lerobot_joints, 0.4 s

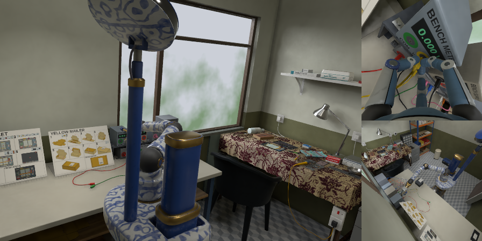R joints 60 80 72 74 86 -28 -93, 766 -260 150, 77 -3 -63, 27 -89 36, 4, tips 0 -14 146, 5 3 140, -11 5 145. Torso joints 527. Base. Camera -874 603 818, 75 -61 -26, -61 -79 9
{"j1.pos": 60.2, "j2.pos": 79.6, "j3.pos": 72.0, "j4.pos": 73.5, "j5.pos": 85.7, "j6.pos": -27.6, "j7.pos": -92.6, "grip.pos": 3, "thumb_x.pos": 0.0, "thumb_y.pos": -13.7, "thumb_z.pos": 145.6, "index_x.pos": 4.6, "index_y.pos": 2.5, "index_z.pos": 139.6, "middle_x.pos": -10.6, "middle_y.pos": 5.1, "middle_z.pos": 145.5, "t1.pos": 527.3, "forward.pos": 0.0, "left.pos": 0.0, "turn_left.pos": 0.0}

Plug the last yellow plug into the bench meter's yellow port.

{"j1.pos": 59.4, "j2.pos": 80.0, "j3.pos": 71.8, "j4.pos": 72.3, "j5.pos": 85.8, "j6.pos": -27.7, "j7.pos": -92.9, "grip.pos": 5, "thumb_x.pos": -1.0, "thumb_y.pos": 8.2, "thumb_z.pos": 132.0, "index_x.pos": -6.3, "index_y.pos": -3.5, "index_z.pos": 133.1, "middle_x.pos": 13.6, "middle_y.pos": -13.8, "middle_z.pos": 124.5, "t1.pos": 527.1, "forward.pos": 0.1, "left.pos": 0.0, "turn_left.pos": 0.0}
